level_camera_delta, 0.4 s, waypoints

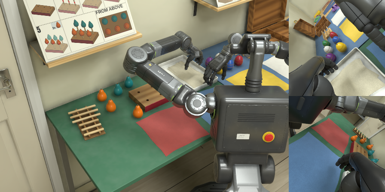R 368 982 1360, 0 100 0, -83 0 -56, 75, tips 15 2 125, 21 92 126, 4 92 125, -13 92 122, -28 93 108. L 263 982 1503, -8 99 13, -83 0 -56, 75, tips 15 -2 125, 21 -92 126, 4 -92 125, -12 -93 122, -27 -92 108. Base. Camera 1083, 0 62 78, 100 0 0

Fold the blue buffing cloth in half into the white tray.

R542529356499504501501t500500500i500500500m500500500r500501500l500501500 L554529361485504489501t500500500i500500500m500500500r500499500l500498499 B500500500
